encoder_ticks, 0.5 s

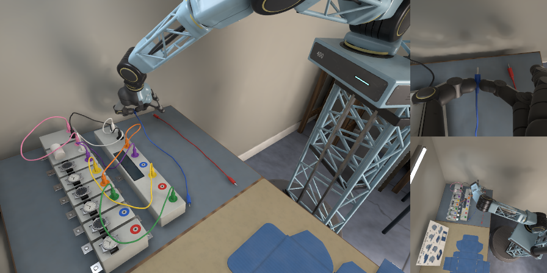R joints -25 77 -48 86 39 29 135, 815 -199 73, 8 -47 -88, -94 -32 8, 4, tips 0 -17 158, 30 104 172, 0 11 160, -30 107 170. Torso joints 693. Base. Camera 756 661 612, -22 -76 -61, -97 21 9
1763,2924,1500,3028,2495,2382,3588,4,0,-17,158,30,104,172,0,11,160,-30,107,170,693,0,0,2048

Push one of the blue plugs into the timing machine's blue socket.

1710,2785,1466,3167,2462,2442,3546,0,0,-2,149,30,100,174,0,-12,146,-30,100,174,693,0,0,2048
